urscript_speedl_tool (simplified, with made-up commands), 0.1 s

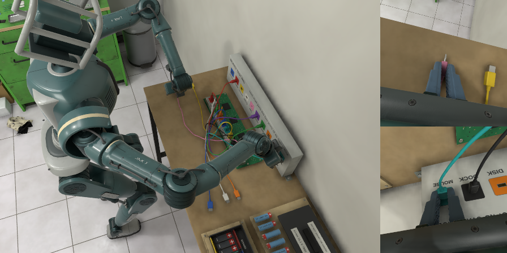R 317 1016 564, 55 81 19, -33 0 94, 15. L -70 1094 955, -20 82 54, 94 0 34, 10. Base. Camera 1112, 0 82 57, 100 0 0

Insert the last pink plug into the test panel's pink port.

right: speedl(in_tool([0.000, 0.000, 0.000, 0.00, 0.00, 0.00]), a=5)
right: rq_move(255)
left: speedl(in_tool([0.000, 0.000, 0.000, 0.00, 0.00, 0.00]), a=5)
left: rq_move(254)
set_base([0.000, 0.000, 0.00])
